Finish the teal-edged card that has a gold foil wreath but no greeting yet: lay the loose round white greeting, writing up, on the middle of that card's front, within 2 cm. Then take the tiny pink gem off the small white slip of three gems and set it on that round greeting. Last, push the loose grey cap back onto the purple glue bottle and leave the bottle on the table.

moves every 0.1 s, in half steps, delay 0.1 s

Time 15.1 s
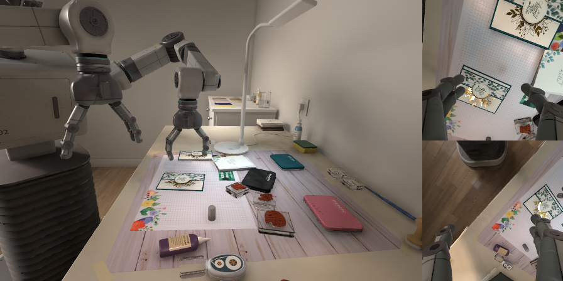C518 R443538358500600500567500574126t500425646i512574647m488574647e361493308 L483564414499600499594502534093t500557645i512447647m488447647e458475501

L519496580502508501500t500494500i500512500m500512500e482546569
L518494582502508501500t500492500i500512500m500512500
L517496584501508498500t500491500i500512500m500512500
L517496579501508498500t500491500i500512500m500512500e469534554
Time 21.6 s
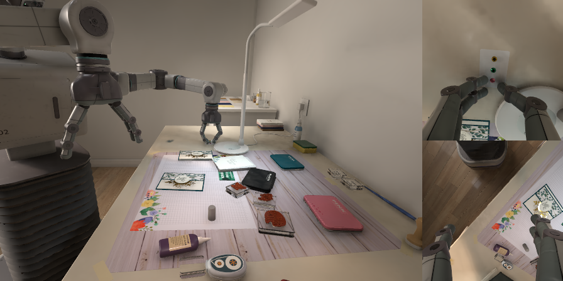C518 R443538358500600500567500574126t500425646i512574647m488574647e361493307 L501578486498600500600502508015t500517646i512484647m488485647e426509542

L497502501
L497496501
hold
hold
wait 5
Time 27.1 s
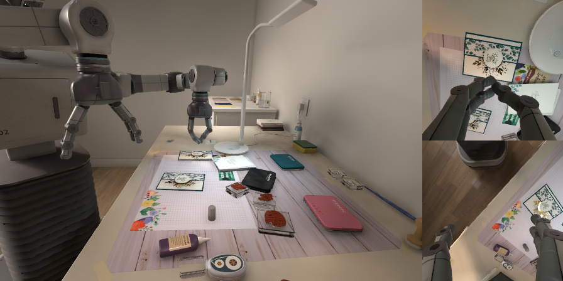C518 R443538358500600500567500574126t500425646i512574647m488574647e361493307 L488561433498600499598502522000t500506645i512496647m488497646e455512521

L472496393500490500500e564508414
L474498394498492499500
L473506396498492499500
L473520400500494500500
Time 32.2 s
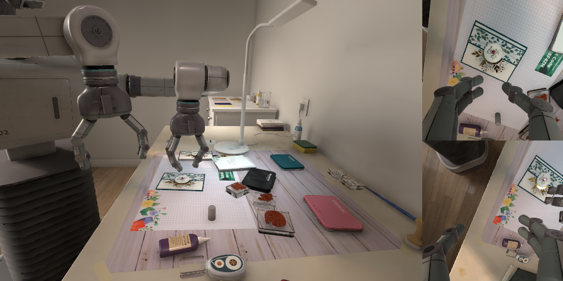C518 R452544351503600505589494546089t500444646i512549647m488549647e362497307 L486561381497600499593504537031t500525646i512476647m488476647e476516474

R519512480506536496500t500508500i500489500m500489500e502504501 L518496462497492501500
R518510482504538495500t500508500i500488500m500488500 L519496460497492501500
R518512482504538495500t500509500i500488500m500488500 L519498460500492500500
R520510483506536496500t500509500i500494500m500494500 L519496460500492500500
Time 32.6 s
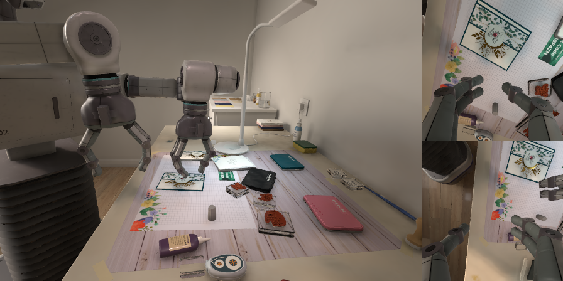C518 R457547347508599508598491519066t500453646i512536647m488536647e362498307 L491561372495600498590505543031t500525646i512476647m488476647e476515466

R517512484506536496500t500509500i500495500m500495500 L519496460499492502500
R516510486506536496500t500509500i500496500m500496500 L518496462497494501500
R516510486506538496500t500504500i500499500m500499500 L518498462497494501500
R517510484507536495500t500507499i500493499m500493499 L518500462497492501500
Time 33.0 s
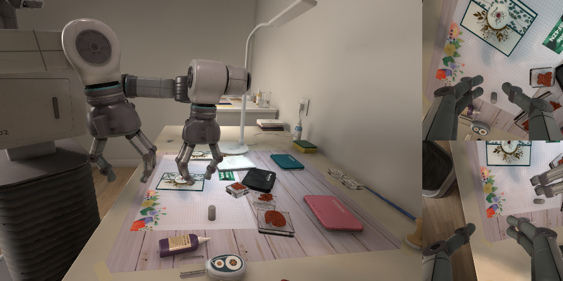C518 R461550343512599510599488491051t500463646i512531647m488531647e362500307 L496562364494600497588507547031t500525646i512476647m488476647e476515457

R517510484504536495500t500502500i500499500m500499500e502506501 L518506462499492502500
R517510484506538496500t500505500e505502504 L518508462500494500500
R516510486506536496500t500508499i500496499m500496499e505506504 L518512464500494500500
R516510486506536496500t500502500i500501500m500501500e505514503 L518514464498494499500
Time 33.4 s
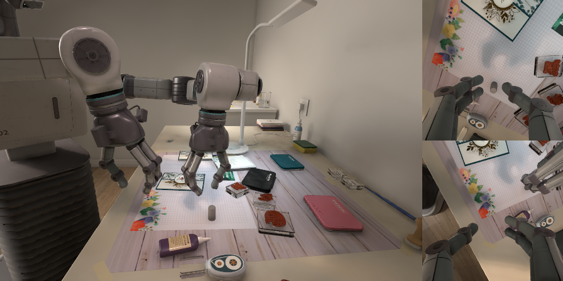C518 R466553340518598510592487464043t500468645i512529647m488529647e362501306 L500564356493600496585508552031t500525646i512476647m488476647e474515447

R516512486506538496500t500501500e507516504 L513520469498496499500
R517512484506538496500e507512504 L512516475500496500500
R516508486504536495500 L507504486
R516512486504536495500 L500500496
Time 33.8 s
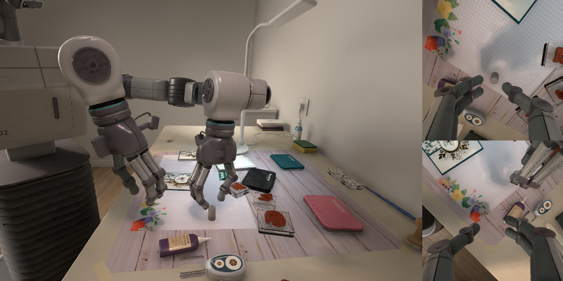C518 R470556336523597509579487439043t500469645i512529647m488529647e363503306 L503568350492600496584509554031t500525646i512476647m488476647e473517441

R519512485506536496500
R517514484506538496500
R518516482506538496500
R520518483506536496500
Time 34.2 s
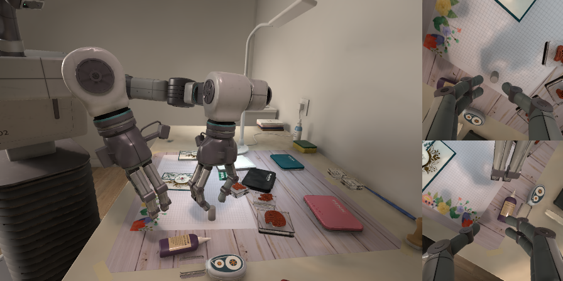C518 R474560333527596506559489420043t500469645i512530647m488530647e364505307 L503568350493600496584509554031t500525646i512476647m488476647e473517440

R520520483504536495500
R519522485504536495500e514512513
R517522484504532495500e515512514
R517520484504526495500e519514516
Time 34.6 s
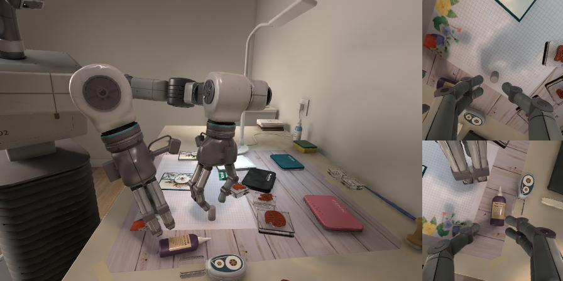C518 R479565329531595502536491407043t500469645i512530647m488530647e366507309 L503567350493600496584509554031t500525646i512476647m488476647e473516441

R513518486504520497500
R510512489503514499500
R504504495
hold
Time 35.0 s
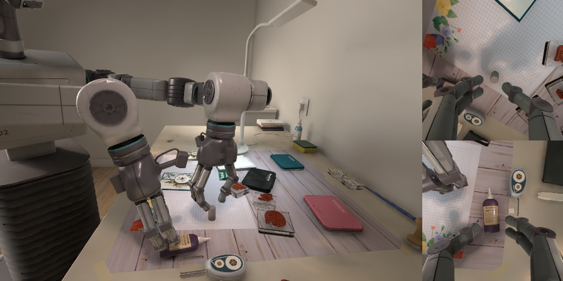C518 R482568327531595501525493404043t500469645i512530647m488530647e368509311 L503568350493600496584509554031t500525646i512476647m488476647e473516440

hold
R496496500
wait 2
R496496500
R493494501
hold
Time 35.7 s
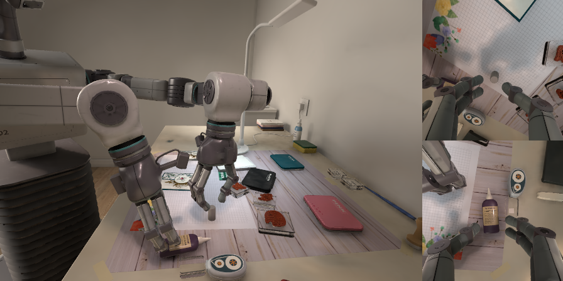C518 R482568327531595501526493404043t500469645i512530647m488530647e367509311 L503568350493600496584509554031t500525646i512476647m488476647e473516440

hold
hold
R499506502 L496506505
R500516504 L496518509498500499500
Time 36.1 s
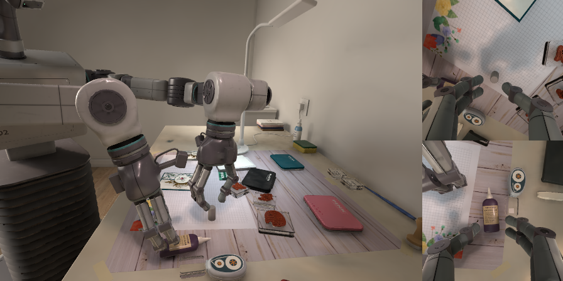C518 R482569327532595501526493404043t500469645i512530647m488530647e367509311 L503568350493600496584509554031t500525646i512476647m488476647e473517441

R502524505 L496524507
R503524504499500497500 L497524505
R501522503 L496520503
R497520501 L497514501
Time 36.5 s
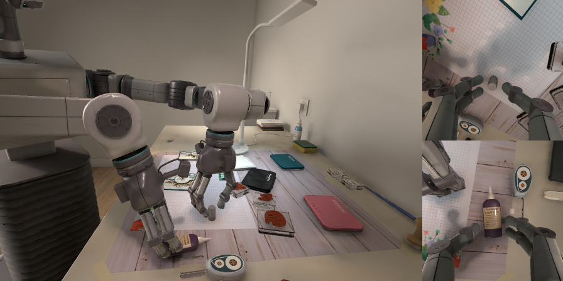C518 R483574328532595501525492404043t500469645i512530647m488530647e368512311 L503574351493600495584509554031t500525646i512476647m488476647e473519443

R497514501
R497510501
R497504501
hold
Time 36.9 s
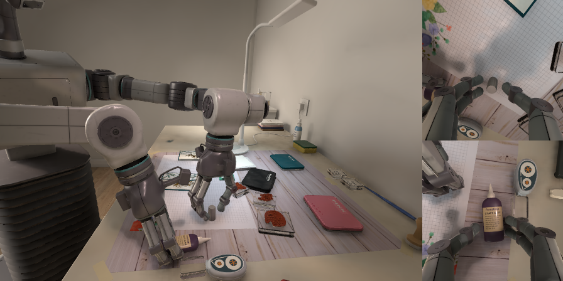C518 R483577328532595501526492404043t500470645i512530647m488530647e368514312 L503575351493600495584509554031t500525646i512476647m488476647e473520443

Rt500502500i500497500m500497500 Lt500497500i500503500m500504500
Rt500505500i500495500m500495500 Lt500495500i500505500m500506500
Ri500495500m500495500 Lt500495500i500505500
Rt500505500i500495500m500495500 Lt500495500i500505500m500506500
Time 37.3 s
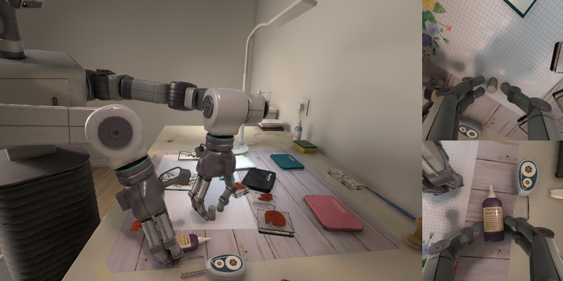C518 R483577328532595501526492404036t500473645i512526647m488526647e368514312 L503575351493600495584509554023t500521646i512480647m488481647e473520443

Rt500505500i500495500m500495500 Lt500495500i500505500m500506500
Rt500500501i500495500m500495500 Lt500495500i500505500m500506500
Rt500504499i500497499m500497499 Lt500495500i500505500m500506500
Rt500512496i500492497m500492497 Lt500495500i500506500m500506500
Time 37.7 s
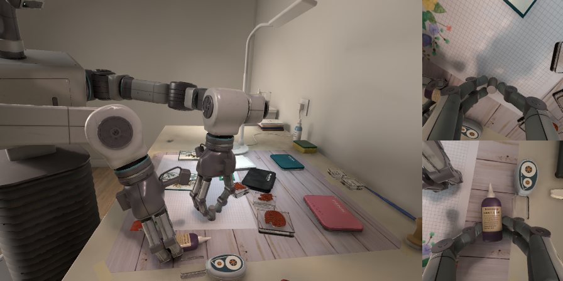C518 R483577328532595501526492404033t500473646i512523647m488523647e368514312 L503575351493600495584509554012t500515646i512485647m488487647e473520443

R498500499t500521492i500486495m500486495 Lt500495500i500506500m500506500
Rt500522492i500485495m500485495 Lt500500499i500506500m500501499
Rt500522492i500484495m500484495 Lt500495498i500503499m500505498
Rt500521492 Lt500486494i500508496m500511495
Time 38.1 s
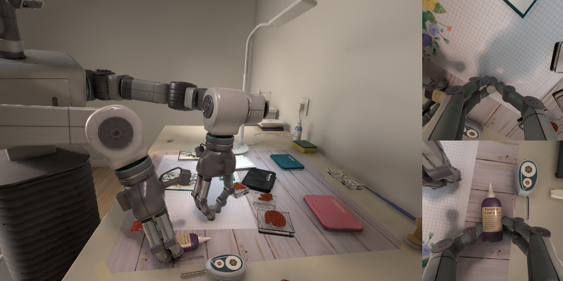C518 R483577328532595501526492404029t500476645i512522646m488523646e368514312 L503575351493600495584509554008t500515646i512489648m488489647e473520443

Lt500482492i500510494m500513494
hold
Li500511495m500513494
hold
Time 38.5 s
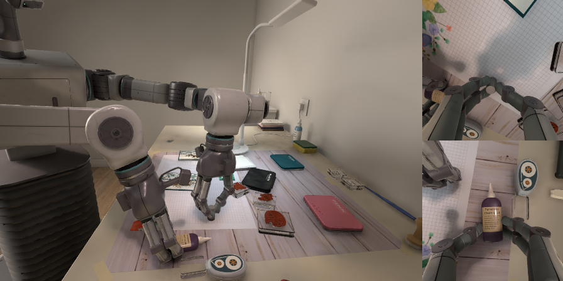C518 R483577328532595501526492404029t500476645i512522646m488523646e368514312 L503575351493600495584509554005t500512645i512489646m488490647e473520443

hold
R494482499 L498484504
R492468498 L502470505499500502500
R489466499504496491500t500518494i500487496m500485495e486490484 L504456506498500504500
R485478499508492484500t500514495i500490497m500488496 L503450504495498506500
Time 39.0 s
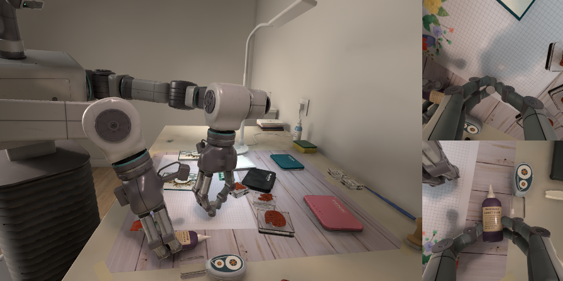C518 R483573328534594502526492404029t500476645i512522646m488523646e366512309 L504570352491599494583510554005t500512645i512489646m488490647e473518443

R480488495511490477500t500515495i500489497m500487496 L501448503492498512500
R482494496516488472500t500514495i500490497m500488496 L499452502488496516500
R482496496517486470500t500515495i500489497m500487496 L498454499485496522500
R484496497516486468500 L493456496483494525500
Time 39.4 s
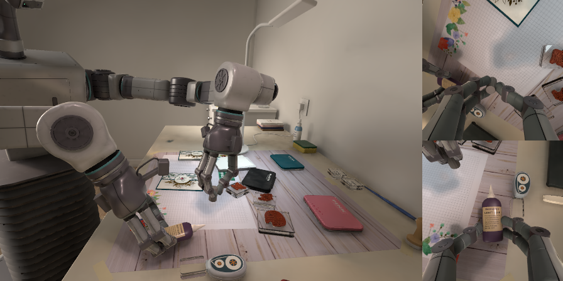C518 R480572327551585515534496406029t500476645i512522646m488523646e354517299 L504560352480597486580524555005t500512645i512489646m488490647e474517444

R483496498516486468500t500514495i500490497m500488496 L486460493482494527500
R481498497515484469500t500516494i500488496m500486495e450538475 L483462489481494526500
R481498497515484469500t500515495i500489497m500487496e452538479 L478464485480494528500
R483498498518486469500t500514496i500490497e456542485 L471466481480494528500
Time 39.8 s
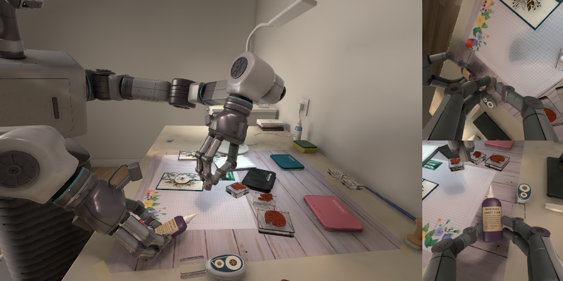C518 R477571327566569530543497410029t500476645i512522646m488523646e342524293 L501552349463588471570547553005t500512645i512489646m488490647e474519445

R484500497518486469500m500488496 L469472481482494527500
R484498497515486469500 L472470480484494523500
R483500498515486469500 L470480479486496520500
R483500498514486471500 L467490477488498516500
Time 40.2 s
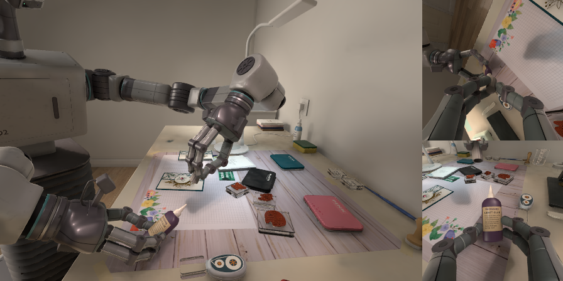C518 R474571327576548544552497414030t500476645i512522646m488523646e333534291 L495547344449576459558565549005t500512645i512489646m488490647e473523445

R487502496511490477500 L468506478
R488502497510492480500 L470516479
R489510499506494487500 L478518487
R490518502 L484516492
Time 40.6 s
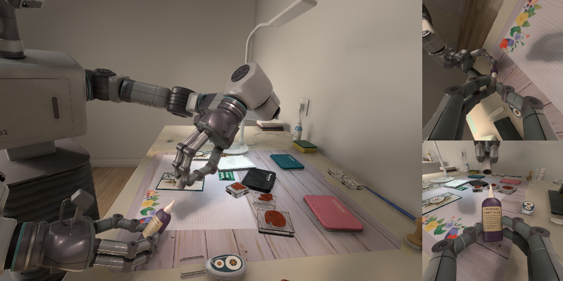C518 R472573326579534552556496418029t500476645i512522646m488523646e329544293 L489550340447573457556568547005t500512645i512489646m488490647e473527444

hold
R496502503 L496502500
hold
hold
hold
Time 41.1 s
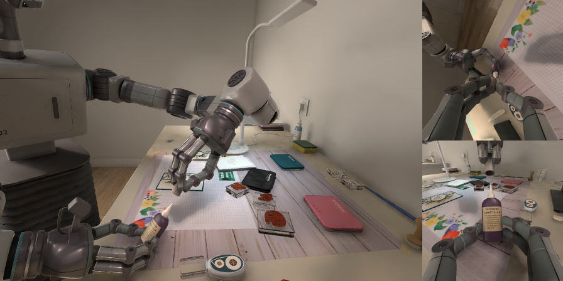C518 R471574326578533552557496418029t500476645i512522646m488523646e329545293 L489551339447573457556568547005t500512645i512489646m488490647e472527444

hold
R499496502
hold
R499496502
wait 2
L495510506488492503500
L493522510479486503500
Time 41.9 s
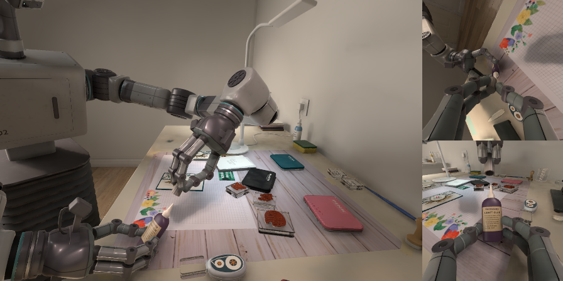C518 R472574326578533552557496418029t500476645i512522646m488523646e329545293 L488552339447571454554570546005t500512645i512489646m488490647e473529447

L491524509479484498500m500514494
R499496502 L484512501482484491500t500483492i500512495m500515494
L480512499486484489500
L480510499487486491500
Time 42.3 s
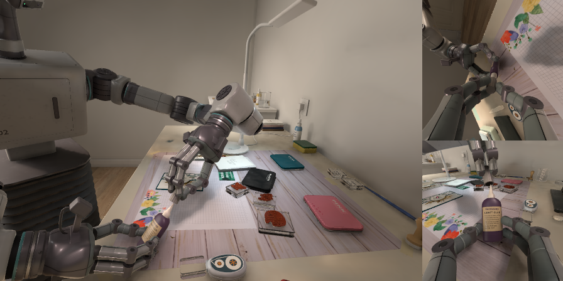C518 R472574326578533552557495418029t500476645i512522646m488523646e329545293 L486556340457566439552574543005t500512645i512489646m488490647e473537460

L485510499492492494500
L487508498497496496500
L491504496
Rt500516495m500487496 L493504496
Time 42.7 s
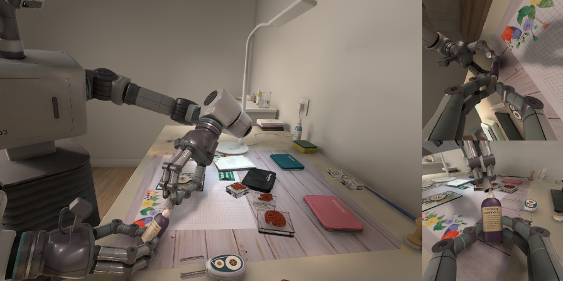C518 R472575326578533552557495418029t500476645i512522646m488523646e329545293 L484559339462565434553574542005t500512645i512489646m488490647e472539464

Rt500518493i500488496m500485495 Li500513495m500515493
Rt500520493i500486496m500483495 Lt500482491
Rt500521492i500486495m500483494 Lm500516493
Lt500481491i500514494
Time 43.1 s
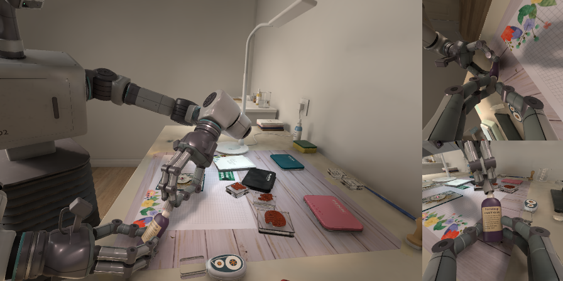C518 R472575326578533552557495418029t500476645i512521646m488523647e329545293 L484559339462565434553574542005t500512645i512489646m488490647e472539463

hold
L496498500t500480490m500517492
L494500499i500515493
hold
L496500500
L496500500
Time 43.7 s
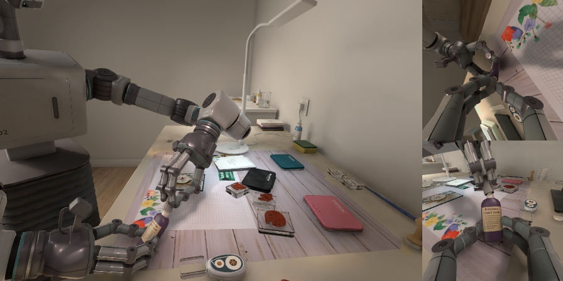C518 R472575326578533552557495418029t500476645i512521646m488523646e329545293 L483560338462565435553574542005t500512645i512490646m488490647e472539463

L494500499
L494500499
R497496501500500500500 L497496501
hold
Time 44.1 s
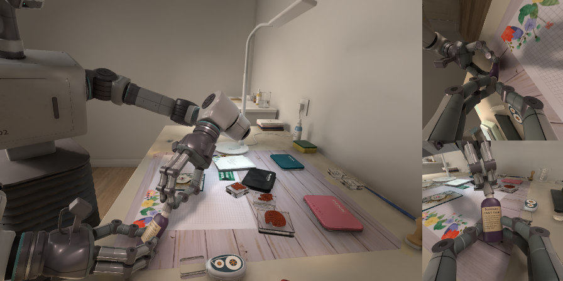C518 R471575326578533553557495418029t500476645i512521646m488523646e329545293 L483560338462565435553574542005t500512645i512490646m488490647e472539463

hold
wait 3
L498496499
L499496497
L500498496
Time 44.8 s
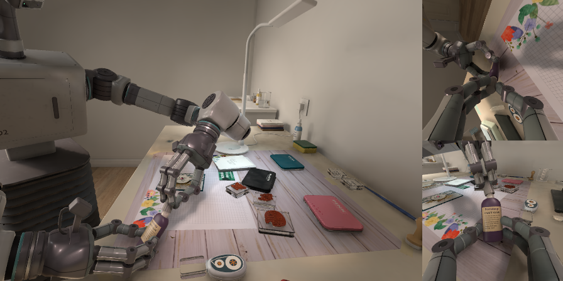C518 R472575326578533553557495418029t500476645i512521646m488523646e329545293 L483560338461565435553574542005t500512645i512490646m488491647e472539463

Rt500518493i500489497m500484494 L503498495
Rt500514495i500492498m500487495 L503498495
Rt500516494i500490497m500485495 L501498494
Rt500518494i500487497m500484495 L500498496503506504500
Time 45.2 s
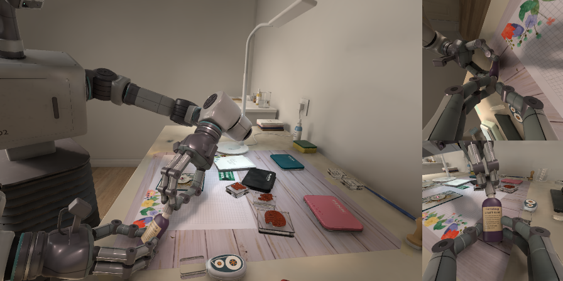C518 R472575326578533552557495418029t500476645i512522646m488523646e329545293 L484560337461565435553574542005t500512645i512490646m488491647e472539461

Rt500520493i500485496m500482494 L501498494509512509500
L501498494513514511500
L499498493513516511500
L496500494511514510500
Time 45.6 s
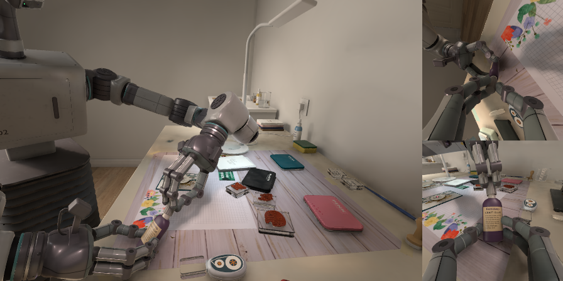C518 R472575326578533552557496418029t500477645i512522646m488523646e329545293 L485560336452567443552574543005t500512645i512490646m488491647e472537452

L495500496510512507500
L494498499508510506500
L491498500505506504500
hold
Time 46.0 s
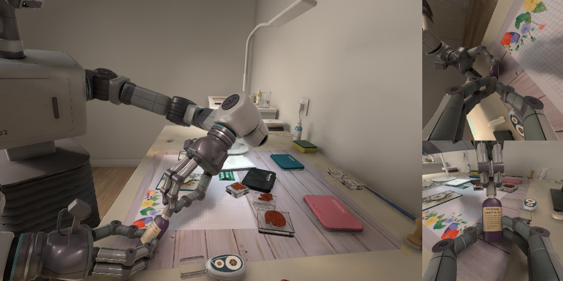C518 R471575326578534552557496418029t500477645i512522646m488523646e329545293 L485560336444567452551574544004t500512645i512490646m488490647e471535446

L493500501
hold
hold
L496496500
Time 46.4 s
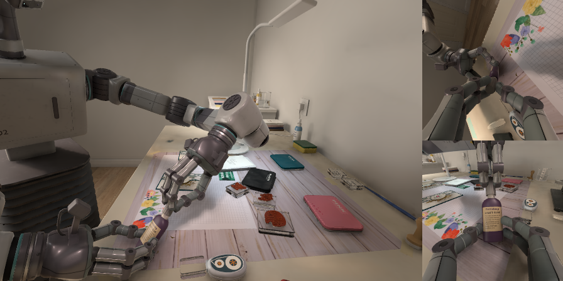C518 R471575326578534552557495418029t500477645i512522646m488523646e329545293 L484560336444567452551574544004t500512645i512490646m488490647e471535446

L498492504502502501500
L502490505
Rt500517494i500488497m500484495 L504490506
Rt500514496i500491498m500487496 L502492505501502498500m500518491
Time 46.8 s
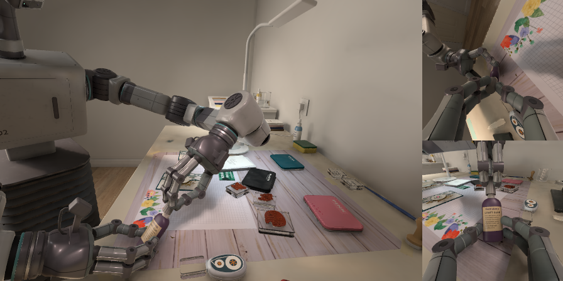C518 R472574326578533553557495418029t500476645i512521646m488523646e329545293 L485560337443567453551574544004t500512645i512490646m488490647e471534445

hold
Ri500491497 L497496501500500500500
Rt500514495
L498496504498498499500
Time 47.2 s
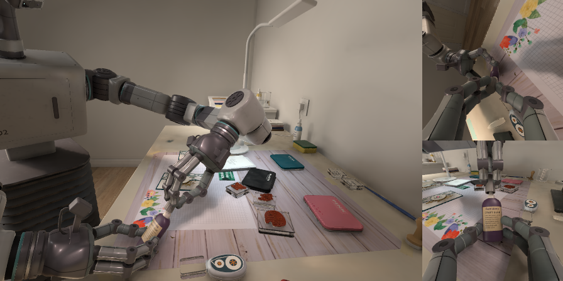C518 R472575326578533553557495418029t500476645i512522646m488523646e329545293 L485559337443568454552574544004t500512645i512490646m488491647e471534445

L497498505494492495500
L497500510487486489500
L494498513484482488500
L492496512484482488500
